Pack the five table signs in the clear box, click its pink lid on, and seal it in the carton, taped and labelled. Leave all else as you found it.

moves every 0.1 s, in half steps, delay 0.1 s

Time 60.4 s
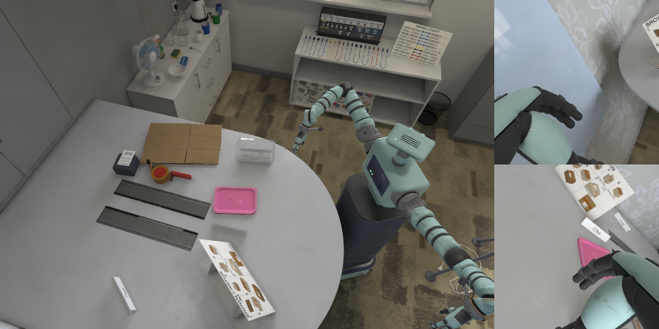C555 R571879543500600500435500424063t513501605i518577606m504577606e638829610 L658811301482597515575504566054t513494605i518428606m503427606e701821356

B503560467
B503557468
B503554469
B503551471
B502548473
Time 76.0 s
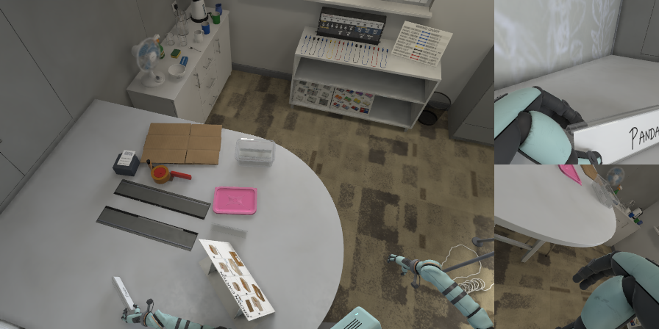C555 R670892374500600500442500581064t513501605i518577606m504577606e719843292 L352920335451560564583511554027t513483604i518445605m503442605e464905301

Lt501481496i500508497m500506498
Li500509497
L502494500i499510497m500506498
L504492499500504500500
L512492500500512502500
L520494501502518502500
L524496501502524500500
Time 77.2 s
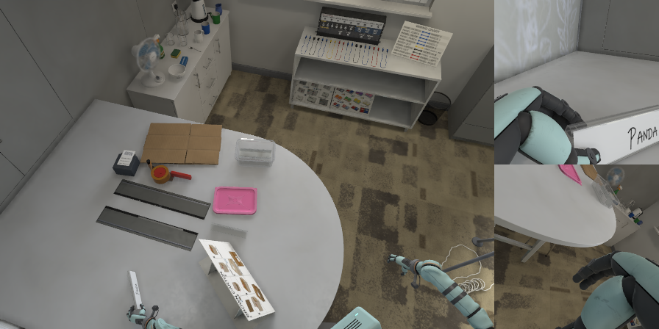C555 R670892374500600500442500581064t513501605i518577606m504577606e719843292 L361920337472560575596511527024t513480604i517445605m503442605e465909290

L527496502502526500500
L527496502502528500500
L527496502500528500500
L525496505500526500500
L525496505502526500500
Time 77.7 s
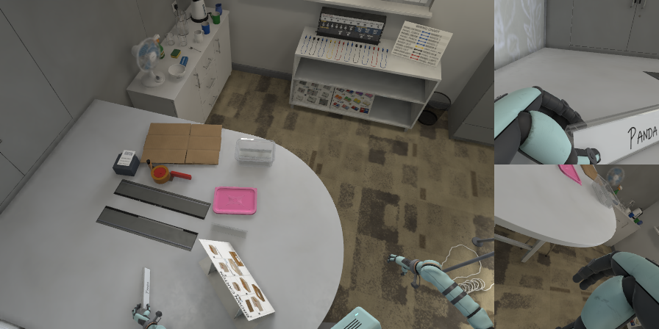C555 R670892374500600500442500581064t513501605i518577606m504577606e719843292 L368920338492560580599511502024t513480604i517445605m503442605e465908284

L523496503500524500500
L514498502500516500500
L506500499
L502500500
Lt500484495
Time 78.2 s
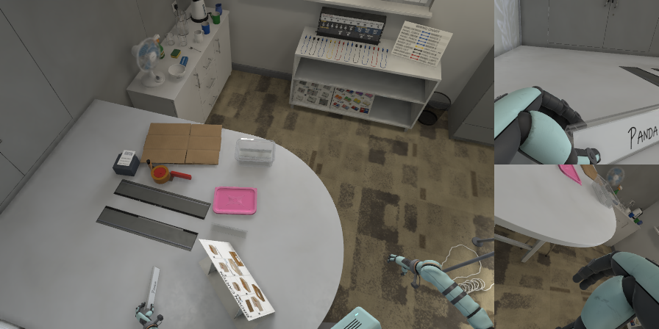C555 R670892374500600500442500581064t513501605i518577606m504577606e719843292 L372920339503559581599511488024t513480604i517445605m503442605e464907283

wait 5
L500500500
hold
hold
R500498500
Lt499485497i500509498
Lt499493499i500504499m500503499
Lt500500499i499500500m500499500
Lt500501500i500499500
Lt500501500i500498500m500498500
Lt500501500i500498500m500498500
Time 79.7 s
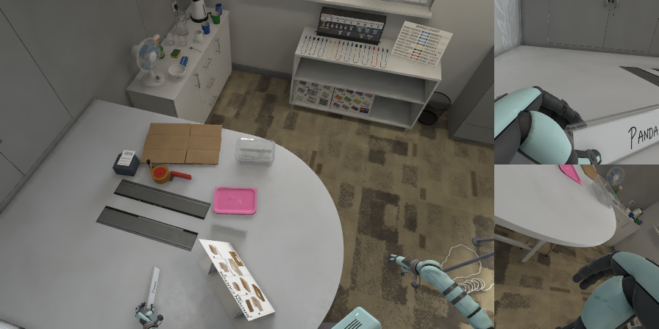C555 R671892374500600500442500581064t513501605i518577606m504577606e719844292 L372921339503559581599511488028t514483604i517443605m503441605e464907283

Lt500503500i500497500m500496500
Lt499509500i500490500m500492500
Lt499509500i500490500
Lt499504500m500495500
hold
hold
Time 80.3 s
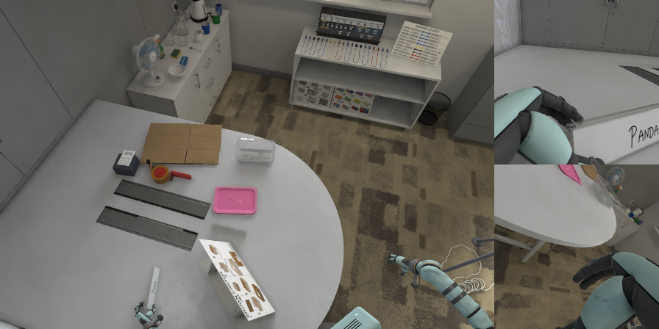C555 R670892374500600500442500581064t513501605i518577606m504577606e719844292 L372921339503559580599511488045t513491604i517433605m503433605e464907283

hold
L504496512492496499500
L504494532480492501500
L506494546472488502500
L507494550472488502500
L507492550472488502500
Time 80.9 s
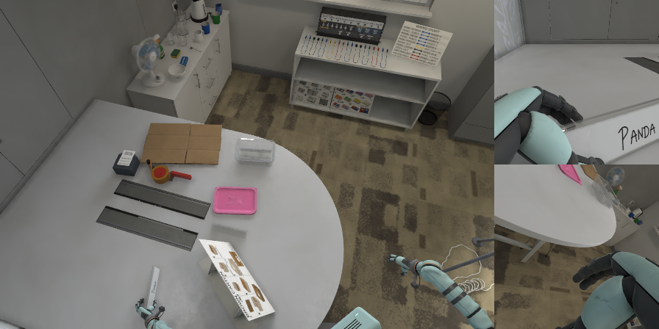C555 R670892374500600500442500581064t513501605i518577606m504577606e719844292 L373921346498571570599510493045t513490604i517432605m503432605e463906286

L506492548470488502500
L506494546472488502500
L506494542476488501500
L504496530482492500500
L504502514
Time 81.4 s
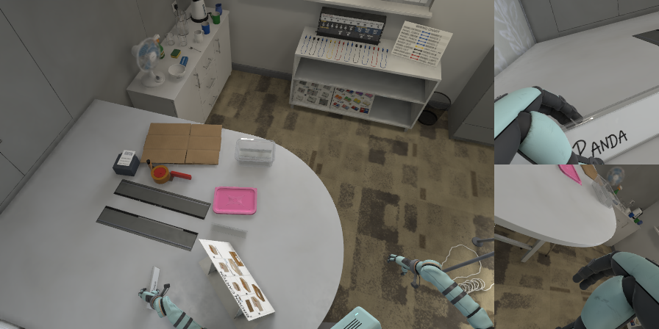C555 R670892374500600500442500581064t513501605i518577606m504577606e719844292 L374921357490586551599510501045t513490604i517432605m503432605e461902295

L503502504496500501500
hold
hold
Lt500496500i501503500m500503500
Lt500494500i501505500m500505500
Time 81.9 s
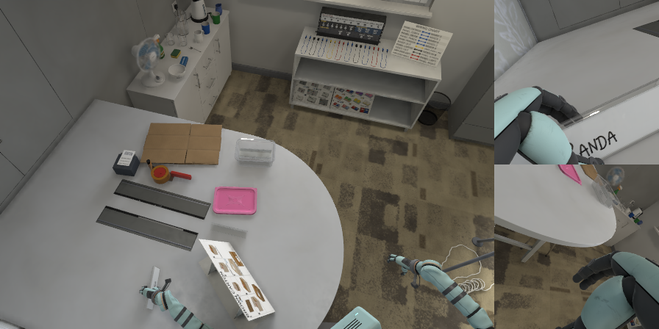C555 R670892374500600500442500581064t513501605i518577606m504577606e719844292 L374922359490588546599510502045t513490604i517432605m503432605e461901297

hold
Lt500495500i500505500m500505500
Lt500496500i500505500m500505500
Li500505500m501500500
Lt500501500i500505500
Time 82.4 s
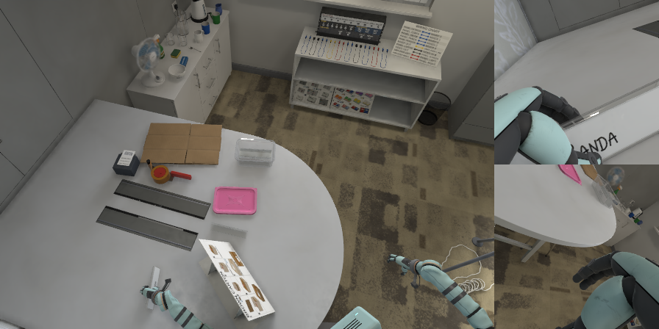C555 R670892374500600500442500581064t513501605i518577606m504577606e719844292 L374922359490588547599510502033t513484604i518440605m503438605e461901297

Lt500498500i500501500m500501500
Lt500492499i499504499m500504500
Lt501486497i499507498m500505499
Lt501486497i499508498m500505499
Lt501485497i500509498m500506498
Lt501486497
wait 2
R502496498 L502496498
R502486498e502492500 L502486498e503492504
R502468498e502480500 L502468498e505476509
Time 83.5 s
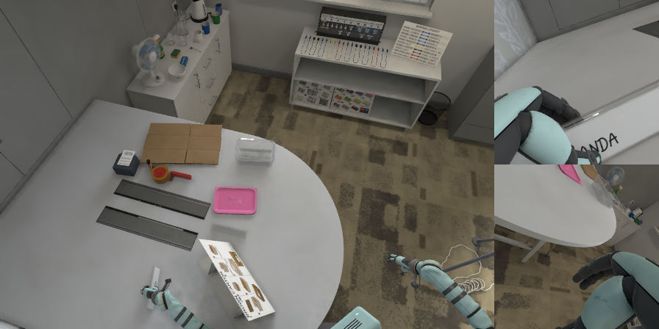C555 R671892374500600500442500581064t513501605i518577606m504577606e719843292 L374922359490588547599510502029t513482604i518442605m504439605e461901298

R502454498e502470500 L502452498e506462511
R502452498e502468502 L502448498e506460511
R502454498e502468502 L502452500e506462511
R502460500e502470502 L502458500e505466509
R502472500e502474502 L502468498e507470509
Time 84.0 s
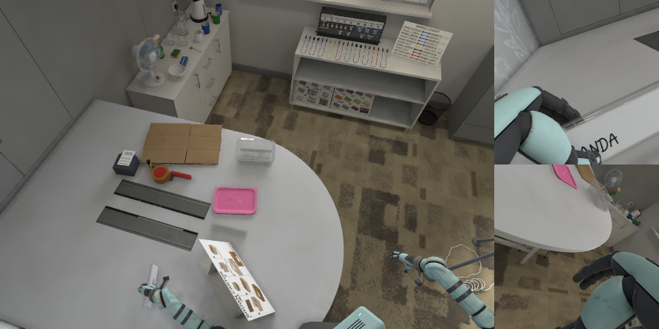C555 R670879374500600500442500581064t513501605i518577606m504577606e720834292 L374909359490588547599510502029t513482604i518442605m504439605e463890301

R502486500e502486502 Le507482509
hold
L502498500
R502498498
hold
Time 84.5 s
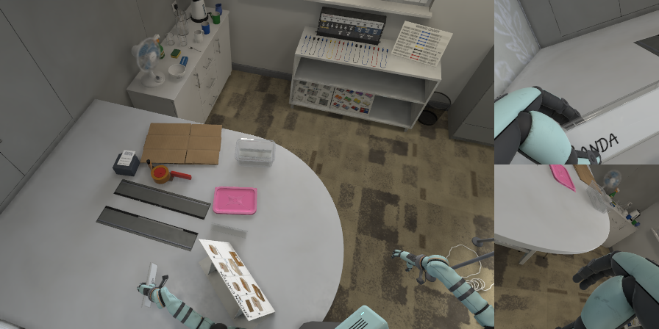C555 R670877374500600500442500581064t513501605i518577606m504577606e720832292 L374907359490588547599510502029t513482604i518442605m504439605e464888302

hold
L502492498e486486472
Le474470445
Le470458444
L501496496502500500500e471448447
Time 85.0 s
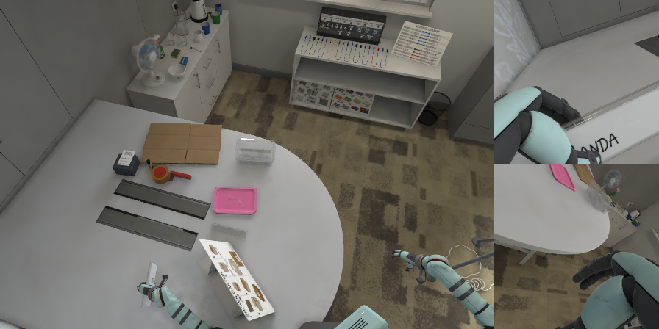C555 R670877375500600500442500581064t513501605i518577606m504577606e720833292 L374907359489588546599511502029t513482604i518442605m504439605e459883293

Le472438455
Le475432465
Le477428477
Le482432486
hold
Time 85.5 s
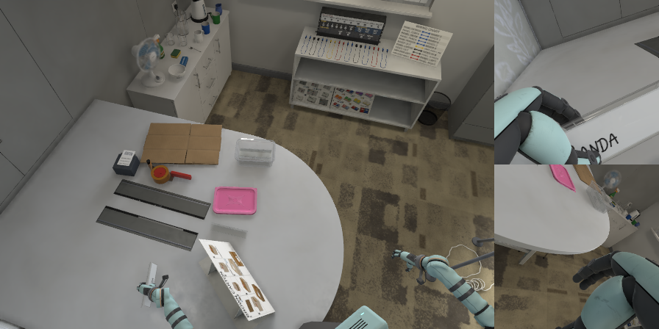C555 R670877374500600500442500581064t513501605i518577606m504577606e720832292 L374907359489588547599511502029t513482604i518442605m504439605e453865285

hold
hold
R533502506501508496500 L518458502502514498500
R564508513503518492500 L533418506503528495500
R576508512503520490500 L541402507505534495500
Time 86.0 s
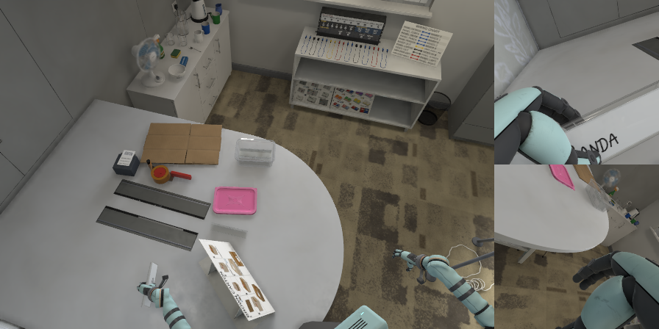C555 R675878376502600501445501584064t513501605i518577606m504577606e720830291 L376901360494587548599510495029t513482604i518442605m504439605e452859281

R576508512503520490500 L542402508506534497500
R577508514503522490500 L540404509506534497500
R575508518503522490500 L540404511505534495500
R573508518503520490500 L538406511505534495500
R573510518503520490500 L538406511505534495500
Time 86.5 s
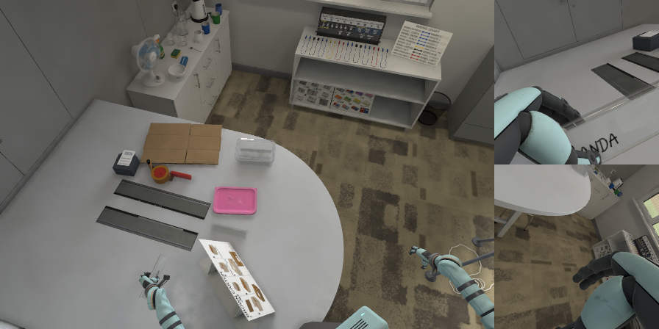C555 R694880380511599501462503592064t513501605i518577606m504577606e719828289 L386878362511585552594507468029t513482604i518442605m504439605e452853277

R573510516502522488500 L540404511503534495500
R575510516502522488500 L542404510504534497500
R579508518503522490500 L544406510502530498500
R581510517503522490500 L546410510498526498500
R583512519502524488500 L550414509494520501500t500486497m500505499
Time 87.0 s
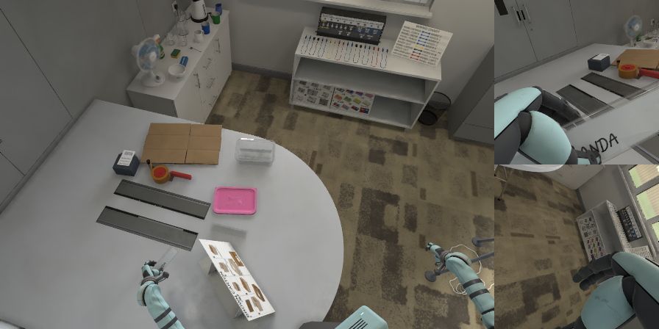C555 R717884385521598500483504599064t513501605i518577606m504577606e720833291 L399851365530583547579506439029t513482604i518442605m504439605e451843283

R588512520504524485500 L554418509490516501500
R592512522504526485500 L558422508486512504500
R594512522504528485500 L558424508485508506500
R594512524504526485500 L560426508483506506500
R588510522504524485500 L555430507484506504500
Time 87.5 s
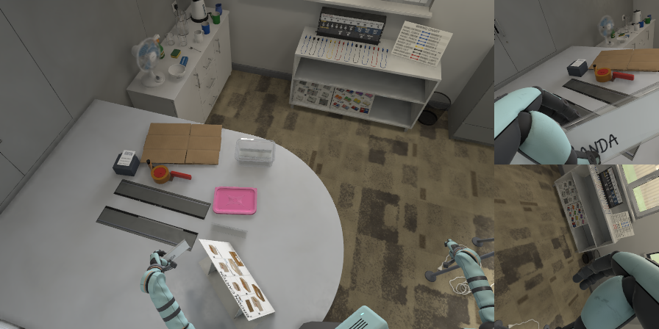C555 R742888391532595496508502600064t513501605i518577606m504577606e721843298 L414830368532589533571501430029t512482604i518442605m503439605e453830288

R552506513503516490500 L535456503490504503500
R516500502
R500496498
L495498495
hold
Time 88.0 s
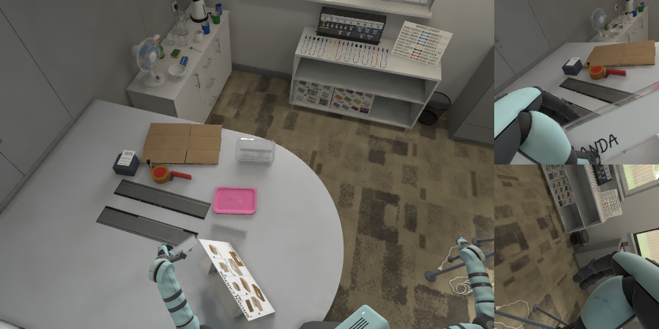C555 R752889394537593494517500598064t513501605i518577606m504577606e720846301 L420823369531591527569498428029t512482604i518442605m503439605e455826290

hold
R504498499 L502496498
hold
hold
hold
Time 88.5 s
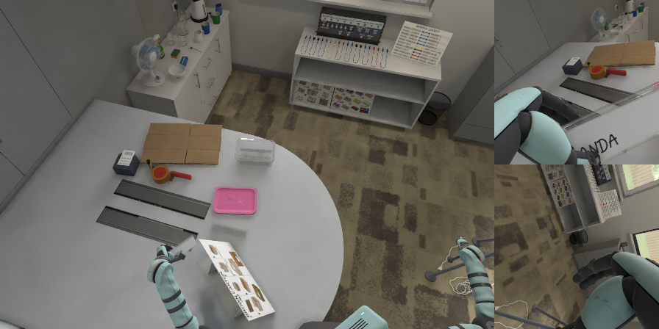C555 R752889394537593494517500598064t513501605i518577606m504577606e720846301 L420823368531591527569498428029t512482604i518442605m503439605e455827290

R500496498 L499496496
hold
B501498502
B505490507
B511479513
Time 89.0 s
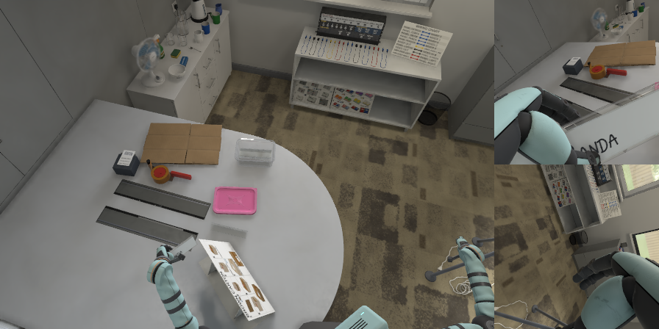C555 R752888395538592494516499599064t513501605i518577606m504577606e722846303 L419823367531591528570498429029t512482604i518442605m503439605e457826290

B516469520
B521460526
B525452531
B528447534
Lt502486497 B529445535
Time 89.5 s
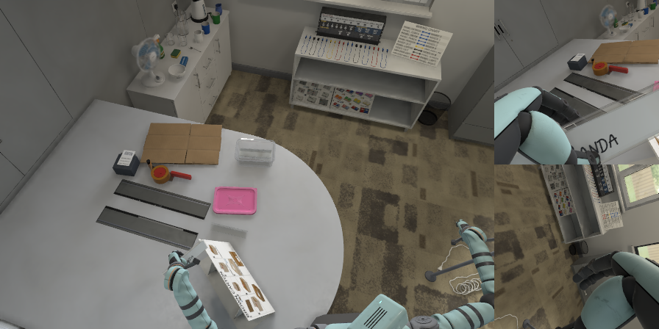C555 R764889424537593498506499600064t513501605i518577606m504577606e742846329 L437822361528591531577498436029t512482604i518442605m503439605e480827288

B529446536
B528448534
B526452531
B522459527
B517468521
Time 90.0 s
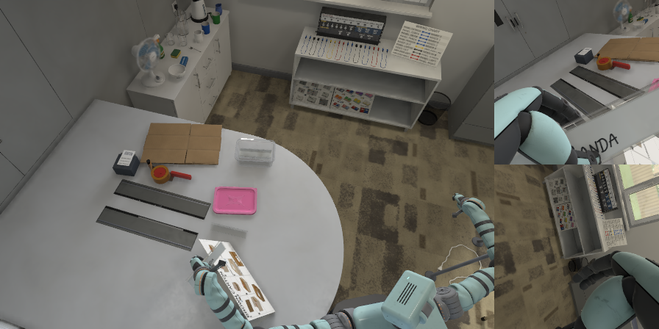C555 R773890461537593502494500600064t513501605i518577606m504577606e763846363 L456822358523591534584498446029t513482604i518442605m503439605e507826289

B511478515
B506489508
B502495504
B501496507
B503492515
